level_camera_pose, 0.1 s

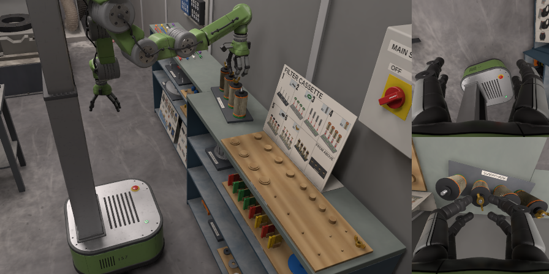R 160 675 1494, 0 100 0, -45 0 89, 27, tips 18 -22 147, 18 21 147, -18 22 146, -18 -22 146. L -522 1015 1732, 0 100 0, 100 0 1, 126, tips 18 74 147, 18 -74 147, -18 -74 147, -18 74 147. Base. Camera 1622, 2 57 82, 100 -3 0
R540669623500600500455500589027t500500500i500500500m500500500r500500500 L369754683500600500600500501126t500500500i500500500m500500500r500500500 B500500500

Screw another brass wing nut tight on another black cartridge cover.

R540669624500600500454500589025t500502500i500499500m500498500r500502500 L370754683
